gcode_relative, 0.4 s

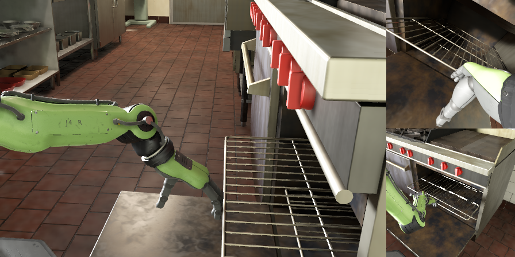R 408 -360 215, 7 12 -99, 73 -68 -3, 96, tips 15 -12 123, 21 106 124, 4 102 126, -13 107 122. Camera -67 -928 680, 60 71 -37, 76 -65 1

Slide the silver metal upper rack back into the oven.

G91 G1 X62.8 Y-61.1 Z-5.1 A-3.7 B-2.1 C-0.4 S96.0
M100 (middle) -0.8 4.1 -1.4
